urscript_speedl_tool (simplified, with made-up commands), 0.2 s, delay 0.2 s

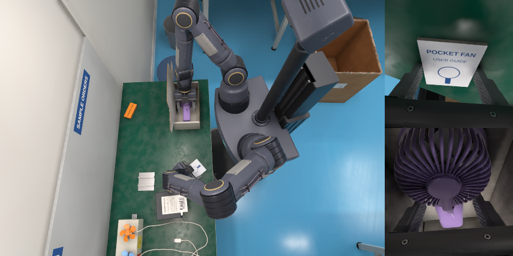R -86 1136 522, 1 88 -47, 100 0 2, 68. L -49 1145 192, 38 87 32, -64 0 77, 75. Base. Camera 1960, -5 94 34, 100 5 0

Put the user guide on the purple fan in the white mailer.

right: speedl(in_tool([-0.041, 0.000, -0.080, 0.00, 0.00, 0.00]), a=5)
right: rq_move(98)
left: speedl(in_tool([0.000, 0.000, 0.000, 0.00, 0.00, 0.00]), a=5)
left: rq_move(86)
set_base([0.000, 0.000, 0.00])
